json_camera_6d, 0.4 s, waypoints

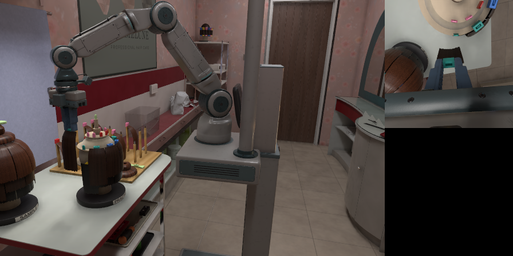R -400 -3 934, -2 96 27, 93 12 -35, 18. Base. Camera 1355, 2 -96 -27
{"arm": {"position": [-0.400, -0.003, 0.934], "rotation": [0.369, -0.247, 0.896, 0.929, 0.118, -0.350], "gripper": 0.018}, "base": [0.000, 0.000, 0.000]}

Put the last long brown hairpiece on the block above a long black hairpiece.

{"arm": {"position": [-0.389, 0.041, 0.933], "rotation": [0.412, -0.240, 0.879, 0.911, 0.130, -0.391], "gripper": 0.012}, "base": [0.000, 0.000, 0.000]}
